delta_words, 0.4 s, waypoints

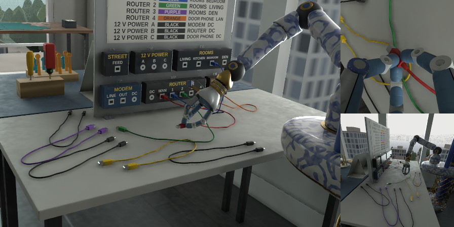R 87 454 1268, -64 70 -33, 61 72 34, 7, tips 0 -6 144, 13 6 146, -13 6 146. Base. Camera 1315, 2 32 95, 100 -7 0

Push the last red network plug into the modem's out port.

R left 18 up 28 near 2 tipaway 0 close 7t500505497i488495494m512496494 B500500500
